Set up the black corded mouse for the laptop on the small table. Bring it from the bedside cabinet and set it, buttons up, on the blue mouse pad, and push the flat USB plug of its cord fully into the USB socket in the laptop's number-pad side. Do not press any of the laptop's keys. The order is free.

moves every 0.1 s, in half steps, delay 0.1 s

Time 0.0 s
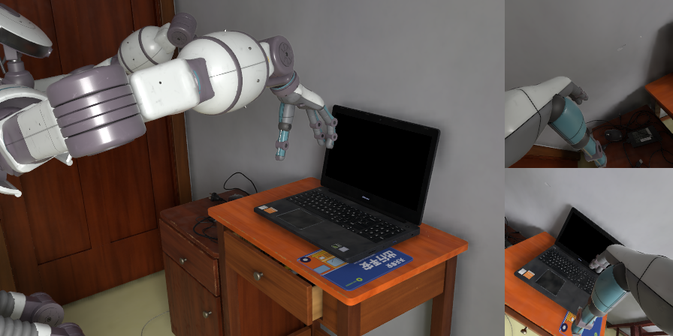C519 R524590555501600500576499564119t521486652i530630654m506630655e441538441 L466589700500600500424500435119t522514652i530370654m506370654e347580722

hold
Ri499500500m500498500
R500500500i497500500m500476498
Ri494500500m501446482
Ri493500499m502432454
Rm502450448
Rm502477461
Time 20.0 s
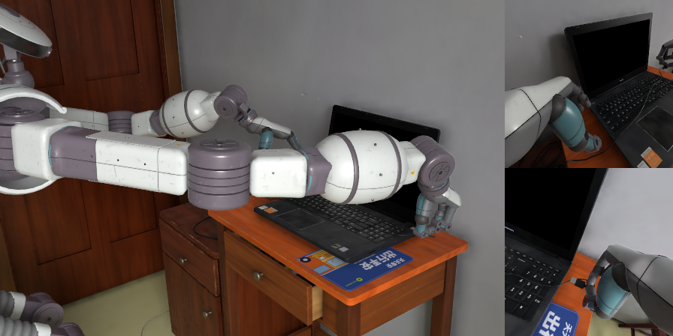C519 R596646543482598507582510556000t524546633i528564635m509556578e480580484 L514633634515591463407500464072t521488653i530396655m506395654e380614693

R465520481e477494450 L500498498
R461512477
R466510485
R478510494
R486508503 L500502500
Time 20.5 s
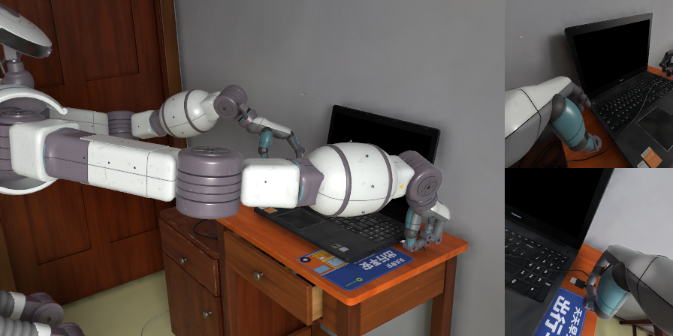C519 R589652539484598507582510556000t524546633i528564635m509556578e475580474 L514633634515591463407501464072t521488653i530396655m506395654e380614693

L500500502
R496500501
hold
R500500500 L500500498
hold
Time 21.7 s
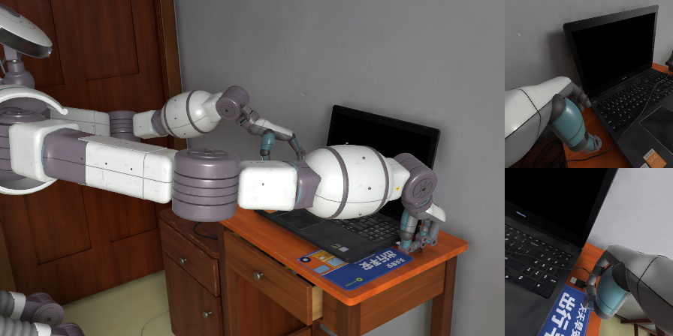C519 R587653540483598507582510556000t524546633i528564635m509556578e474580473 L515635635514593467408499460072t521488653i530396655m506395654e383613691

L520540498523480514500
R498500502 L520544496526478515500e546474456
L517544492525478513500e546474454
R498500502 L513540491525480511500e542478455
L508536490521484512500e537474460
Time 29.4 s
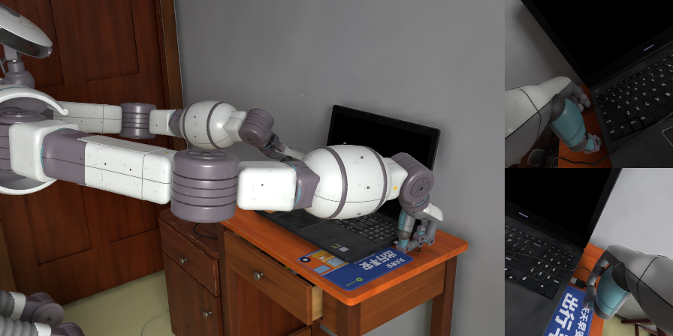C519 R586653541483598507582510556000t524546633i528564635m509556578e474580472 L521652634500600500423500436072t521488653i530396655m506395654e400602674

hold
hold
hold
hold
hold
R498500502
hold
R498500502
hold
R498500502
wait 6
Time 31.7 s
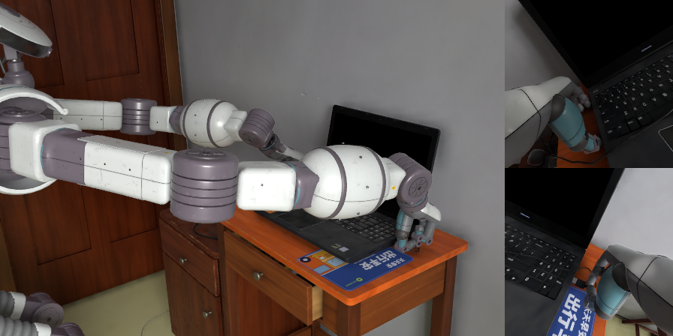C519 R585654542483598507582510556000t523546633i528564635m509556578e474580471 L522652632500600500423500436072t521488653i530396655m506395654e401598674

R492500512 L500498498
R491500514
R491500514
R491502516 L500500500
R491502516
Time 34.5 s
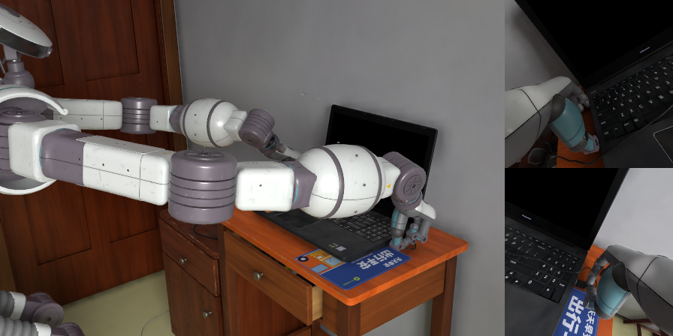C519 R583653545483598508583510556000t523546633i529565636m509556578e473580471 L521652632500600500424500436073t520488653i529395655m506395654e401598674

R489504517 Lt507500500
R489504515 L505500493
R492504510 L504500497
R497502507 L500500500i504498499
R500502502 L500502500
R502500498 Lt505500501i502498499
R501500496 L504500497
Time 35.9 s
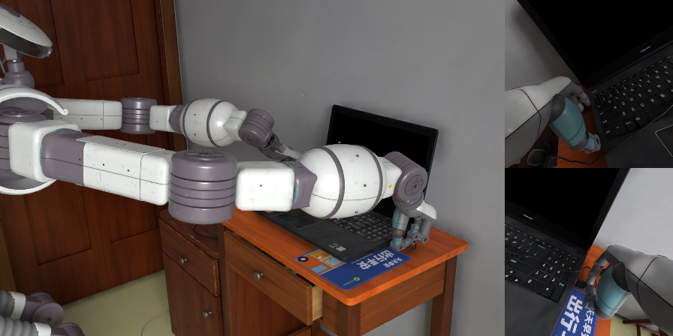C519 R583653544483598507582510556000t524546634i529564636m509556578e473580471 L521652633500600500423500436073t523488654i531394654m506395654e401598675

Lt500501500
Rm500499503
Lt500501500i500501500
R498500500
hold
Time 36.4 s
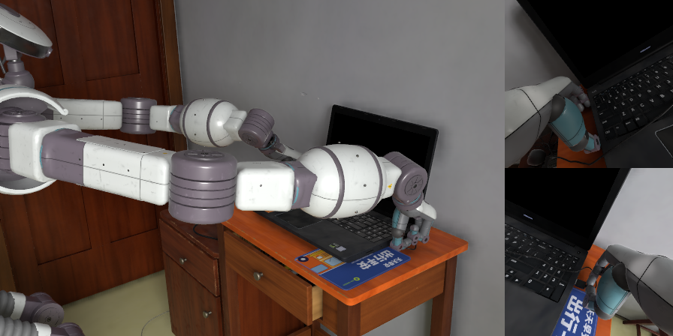C519 R583653544483598507582510556000t524545633i528564635m509555582e473580471 L521652633500600500423500436073t522489654i530395654m506395654e401598675

hold
R498500500i501497498 Lt500501499
hold
Rt501504498i501496498
Rt500503499i500497499 L498498500t500501500
Rt500501500i500499500 L495488507
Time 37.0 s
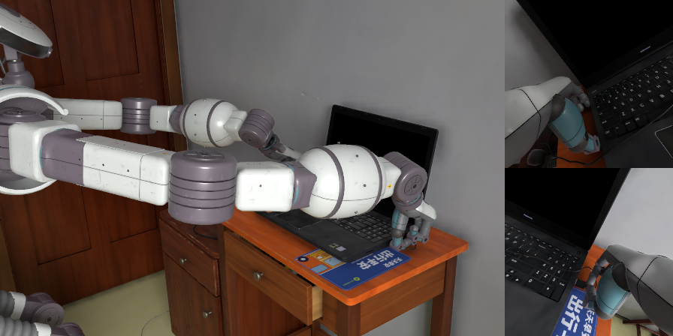C519 R583653544483598507582510556000t524546633i528564635m509555582e473580470 L521652633500600500423500436073t522489653i530395654m506395654e401598675

Rt500499500i500501500 L489472517
L479452529
R500498500t500498500i500502500 L469438539t500499500e478466543
R500486500t500498500 L453434550e463466559
R501470496t500496500i499504500 L439442560e451472569
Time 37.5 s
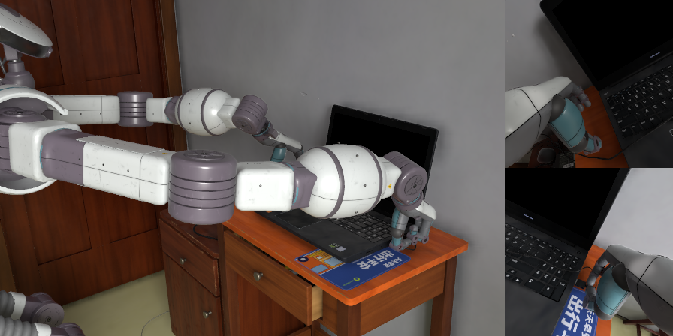C519 R583653544483598507582510556000t523544633i528565635m509555582e473580470 L516641639500600500423500436074t522489653i530395654m506395654e397594681

R498450488499500496500t501494500i499509500m500500503 L424456567e438484576
R494436481498500492500t500491500i498512500m500499507 L416466570e430490578
R486426472500500488500t500490500i498513500m500500507 L410468570e422490577
R479428468499498484500t500491501i498510500m500500507 L410470570e419490574
R482442471499498486500t500496500i499506500 L410470570e416490568
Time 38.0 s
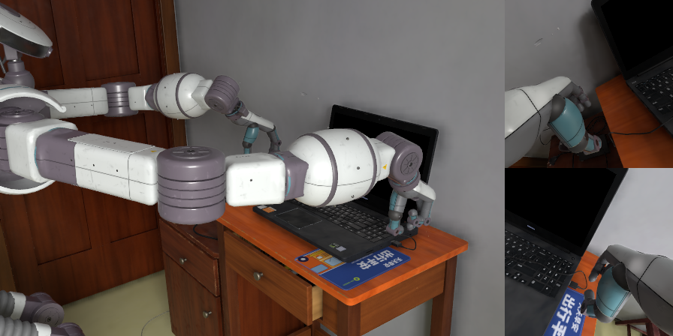C519 R582638539490599506582505556013t524534633i526579635m509554589e469576464 L495630656501600500423501436073t522489653i530395654m506395654e380589701

R488464480500500492500m500500503 L416474566e420490559
R496484493499500496500t500502499 L448486543
L481498516
R502502500
hold
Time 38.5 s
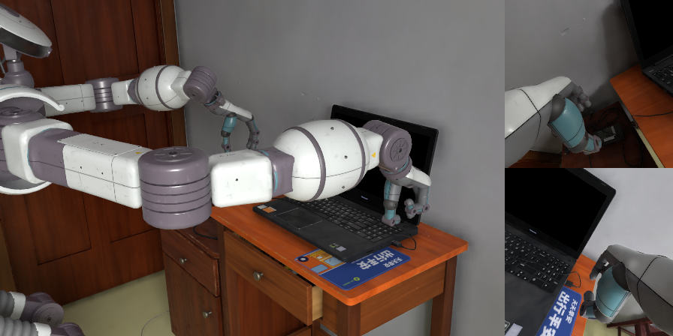C519 R580631536496600506582500557016t524533633i525584635m509554592e464575457 L481626667500600500423500436073t522489653i530395654m506395654e364588713

hold
hold
R500500500
hold
R500500500
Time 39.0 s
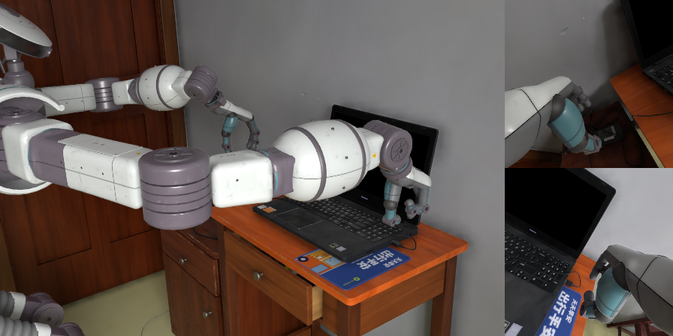C519 R580631536496600506582500557016t524533633i525584635m509554592e464575457 L481626667500600500423500436073t522489653i530395654m506395654e365588713

hold
hold
hold
Rt501499501i500502502m500500501
Rt501493510i499511512m499501514
Rt501479519i501528519m498515539
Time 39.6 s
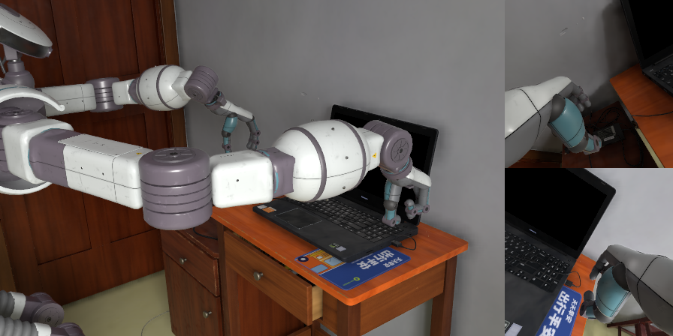C519 R580631536496600506582500557017t524532634i525585637m509554593e464575457 L481626667500600500423500436073t522489653i530395654m506395654e365588713

Rt500462518i503537516m497550557
Rt499466511i505532506m498566548
Rt498475501i504516500m499555523
Rt497489499i502507499m500534504
Rt498494498i501503499m500516499
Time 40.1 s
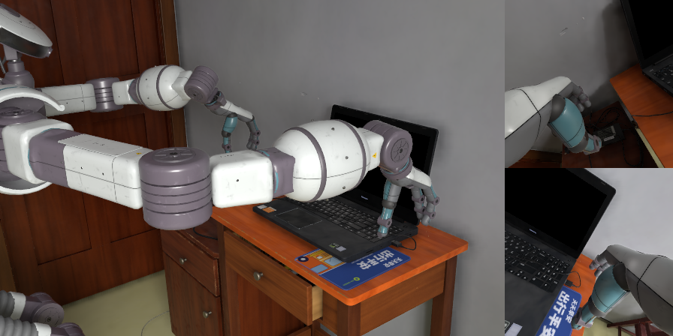C519 R580631536496600506582500557112t523491653i529627654m506618655e464575457 L481626667500600500423500436073t522489653i530395654m506395654e365588713

hold
hold
R487494507t499507501i500499500m500498499 L465488528
R473486516498502498500t500511502i500496500m500493500 L428478558e423490544
R449470529495504497500t500513501i500493500m500490500 L405470575e401486553
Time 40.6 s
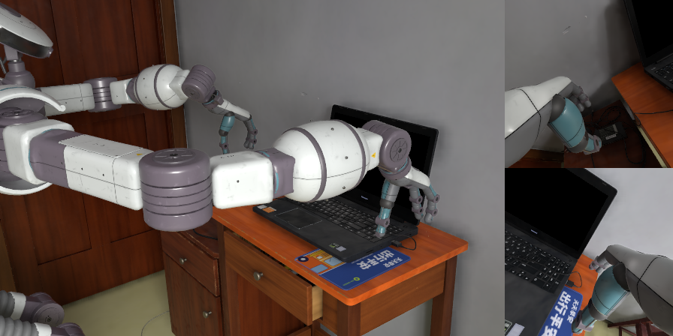C519 R577631537496600505583500556112t521493653i529622656m506627654e463574455 L475624672500600500423500436073t522489653i530395654m506395654e357587717

R429462543495504497500t500512501i500494499m500489501 L407468572e399486547
R420466555495506497500t500511500m500489500 L410470570e400490541
R416474566495506497500t500505500i500496499m500489500 L412472569e397486537
R416480577496506499500t500505500i500493500m500496500 L411474572e396484532
R419482582496504501500i500497500m500496500 L411470572e395484526
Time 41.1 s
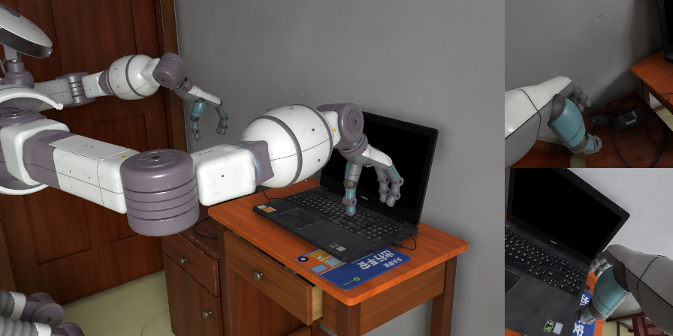C519 R559623549500600501585499552087t522506653i529615655m506612655e459573450 L453617689500600500423500436073t522489653i530395654m506395654e335584726

R422490588498504500500i500497500m500496500 L410470570e396484519
R427500591i500497500m500496500 L412474569e393486516
R429502590500504502500 L412472569e392486510
R429500592500504502500t500499500i500502500 L412470569e395484503
R429500592500504502500t500503500i501500500m500498500 L410470570e392484500
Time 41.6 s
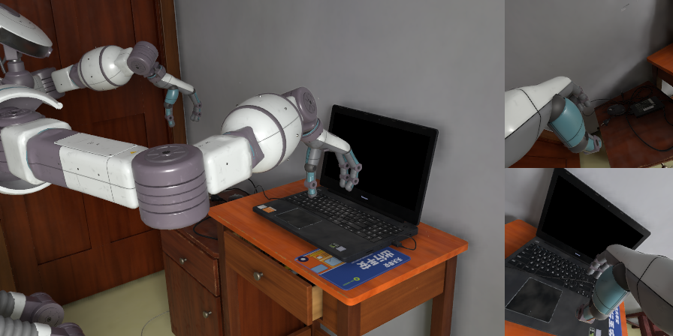C519 R539621572500600500587500549080t522508654i529609655m506608655e462573455 L430609707500600500423500436073t522489653i530395654m506395654e307581731

R430502594500504500500t500500499m500500499e535494552 L410472570e395488495
R433502593500504500500t499500500i500501500e541492559 L412472569e394484489
R436498595500504500500t500499500i500498500m500501500e543490569 L416470568500498500500
R436502597498504502500e544492573 L419474564
R437502599500504500500e546494583 L428478556e423492481
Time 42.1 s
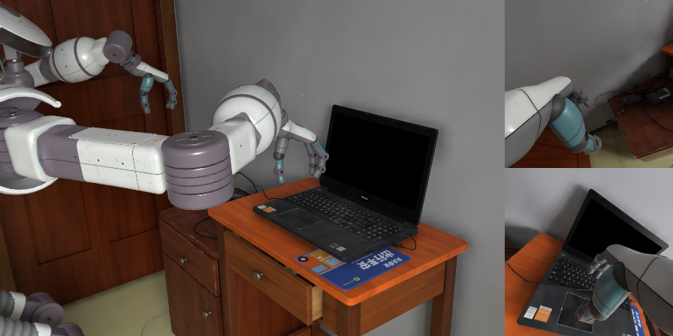C519 R521621597500600500589500545080t521508653i530609655m506608654e472571469 L406602725500600500423500436073t522489653i530395654m506395654e278577729

R441502600500504500500e543494589 L446482544e442494485
R443508600500504500500e542498594 L465492528
R448500603500504500500e539496600 L485490515
R445504601500504500500e535496609
R448504605500504500500e531496610
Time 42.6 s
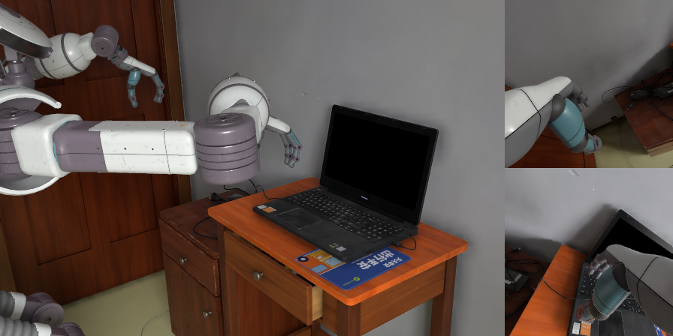C519 R505622623500600500591500541079t521508653i530608655m506608654e483570492 L395598733500600500424500436073t522489653i530395654m506395654e264575726

R450504606500504500500e525496613
R452508604500504500500e519498621 L500504500
R452504606500504500500e512494620
R452506606500504500500e507496621
R455506607500504500500e500498620
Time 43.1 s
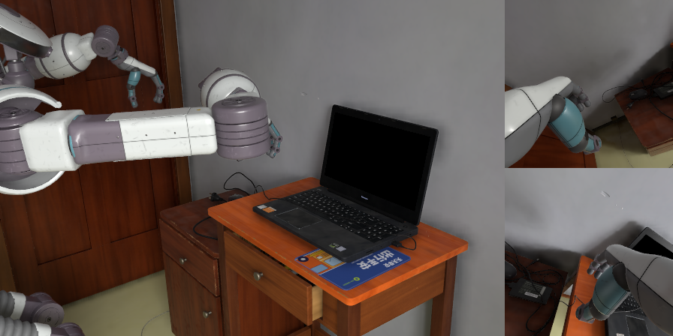C519 R491623654500600500593500537079t521508653i530608655m506608654e489568529 L396598733500600500424500435073t522489653i530395654m506395654e264575726

R457514607502504500500e495506615
R461522606502504500500e489510615
R464532603500504500500e483516616
R470538604500504500500e478520611
R476552601502504498500e474528603
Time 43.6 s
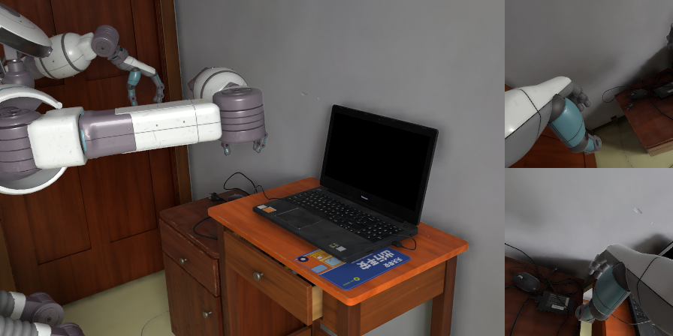C519 R481628679499600499594501534079t521508653i530608655m506608655e487570554 L396598733500600500424500435073t522489653i530395654m506395654e264575726

R483562595502504498500e471532596
R490572590502504500500e469538586
R495574587502504500500e466542581
R498572578e464542575
R498566568502502498500e466538564 L500500500
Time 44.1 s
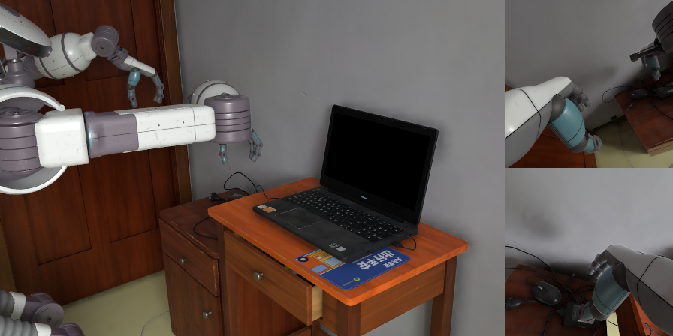C519 R478646703499600499595501530079t521508653i530608655m506608655e479579580 L396598733500600500424500435073t522489653i530395654m506395654e264575726

R500548551e473528546
R501534533e482520530
R503514516
R501506504
R502500500502502500500
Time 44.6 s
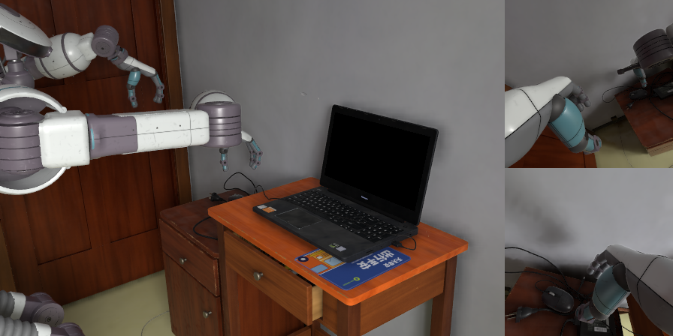C519 R477655714500600499595500530079t521508653i530608655m506608655e472585592 L396598733500600500424500435073t522489653i530395654m506395654e264575726

hold
hold
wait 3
R502502500
hold
hold
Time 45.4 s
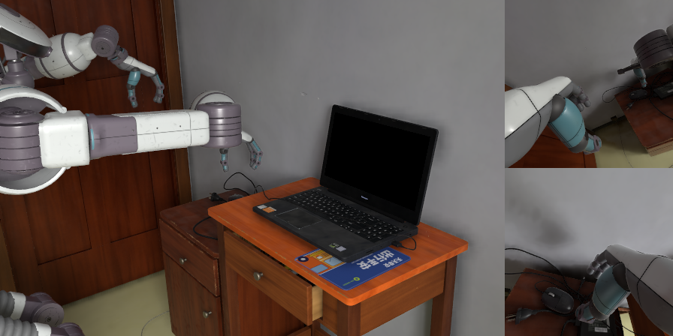C519 R478655713500600500596500529079t521508653i530608655m506608655e472586592 L396598733500600500424500435073t522489653i530395654m506395654e264575726

hold
R498512502
R497526507
R494548511500498500500
R493564516e485530515
R491580518e480538521
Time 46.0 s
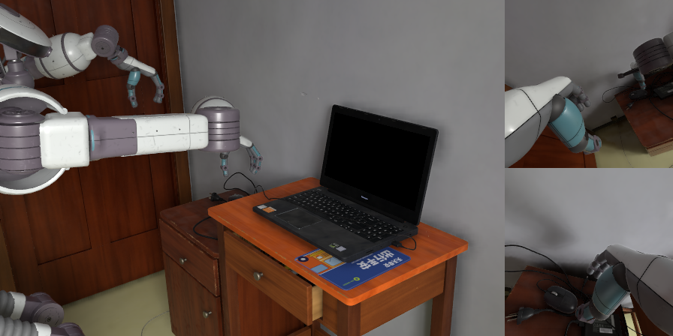C519 R477662715500600500596500530079t521508653i530608655m506608655e471589593 L396598733500600500424500435073t522489653i530395654m506395654e264575726

R492588520e476544523
R493588514e477546519
R496576509502498500500e482538514
R499562506
R498554502
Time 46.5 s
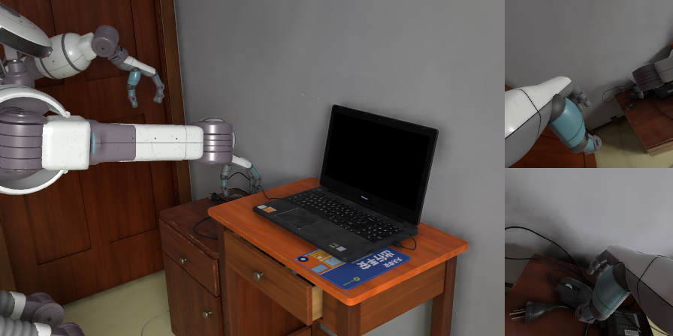C519 R476683719500600500595500530079t521508653i530608655m506608655e465599598 L396598733500600500424500435073t522489653i530395654m506395654e264575726

R498544500 L500500500
R500534498
R500518500
hold
hold
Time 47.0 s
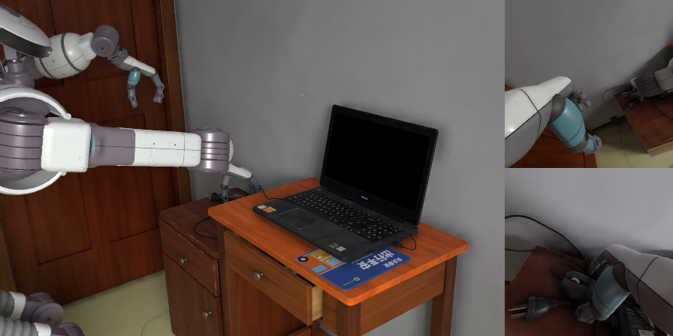C519 R475691719500600501595500531079t521508653i530607655m506608654e463605599 L395598733500600500424500435073t522489653i530395654m506395654e264575726

hold
R500502498t500503500i500498500m500497500
Rt500505500i500496500m500495500
R502502500i500496500m500495500
Rt500504500m500495500
Rt500504500i500496500m500495500
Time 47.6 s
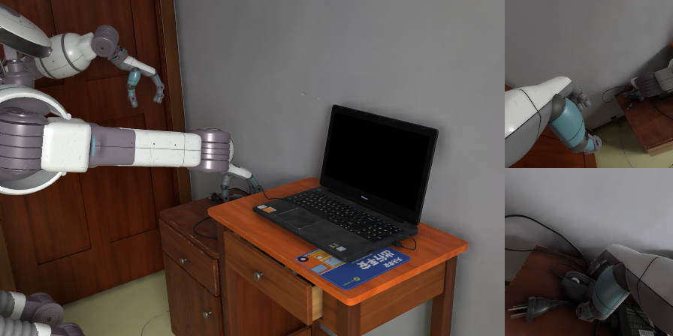C519 R476691719500600501595499531072t522512653i530606655m506603655e463605599 L396598733500600500424500435073t522489653i530395654m506395654e264575726

Rt500504500i500496500m500495500
Rt500504500i500496500m500495500
Rt500504500i500496500m500495500
Ri500496500m500495500
R498500498t500504500i500495500m500495500
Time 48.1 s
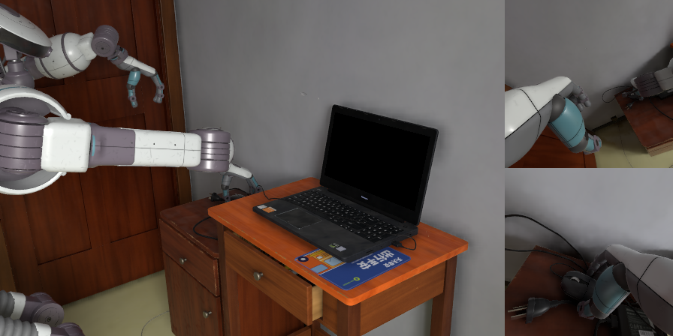C519 R475691719500600501595500531063t522517653i530603655m506597655e463605599 L396598733500600500424500435073t522489653i530395654m506395654e264575726

R498490500t500499500m500494500
R500478500i500495500m500494500
R502468500i500495500m500499500e508476500
R502470500i500495500e506478501
R500480500i500495500
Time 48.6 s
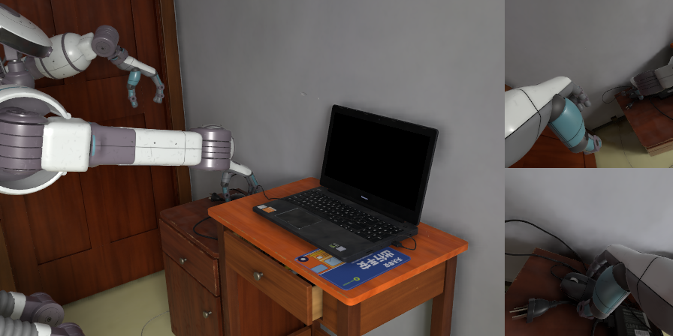C519 R475687719500600501595500531058t522516653i530596655m506592655e464602599 L396598733500600500424500435073t522489653i530395654m506395654e264575726

R498494500i500494500
Ri500494500
Ri500494500
Ri500494500
Ri500494500
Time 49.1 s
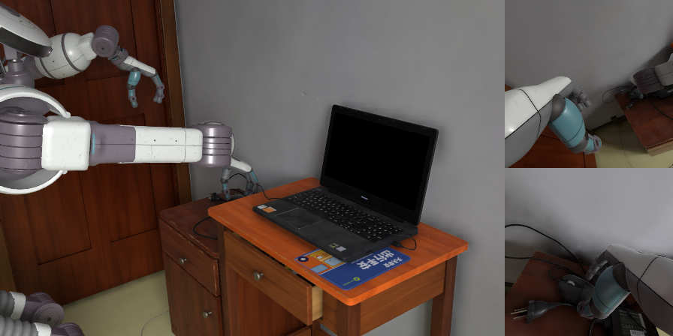C519 R475685719500600501595500531054t522516653i530588655m506593655e464602599 L396598733500600500424500435073t522489653i530395654m506395654e264575726

Ri500494500
Ri500494500
Ri500494500
Ri500494500
Ri500494500
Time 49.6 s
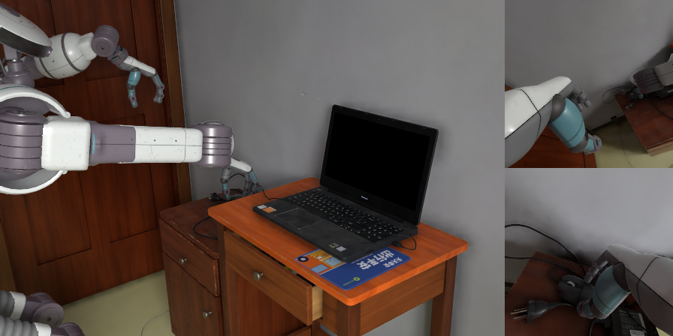C519 R475685719500600501595500531049t522516653i530579655m506593655e464602599 L396598733500600500424500435073t522489653i530395654m506395654e264575726

Ri500493500
Ri500493500
Ri500493500
Ri500492500
Rt500506500i500497499m500498500
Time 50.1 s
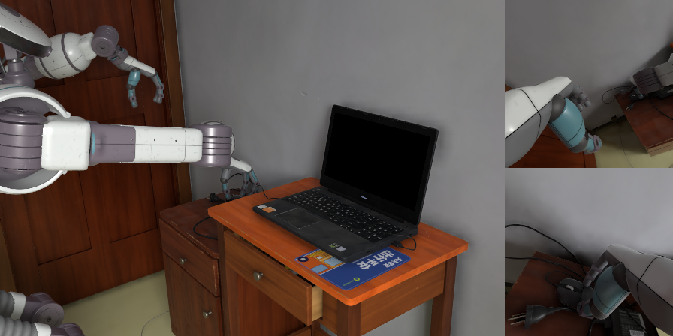C519 R475685719500600501595500531045t522516653i530570656m506593655e464601599 L396598733500600500424500435073t522489653i530395654m506395654e264575726

Rt500513499i500493497m500495499
Rt500520497i500490495m500492498
Rt501521497i499488496m500492498
R502500498t501515497i499492497
R503498495t501503500i500509502m500503501
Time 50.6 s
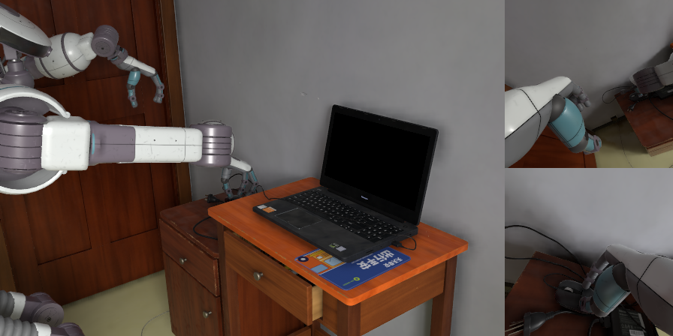C519 R475684719500600501595500531018t522533652i529558652m506585653e465601598 L395598733500600500424500435073t522489653i530395654m506395654e264575726

R505490495t499485502i501534505m500514501
R507478493t499475502i501539504m500520501
R504470491i500535501
R504472491t500488500i500520499
R505480493
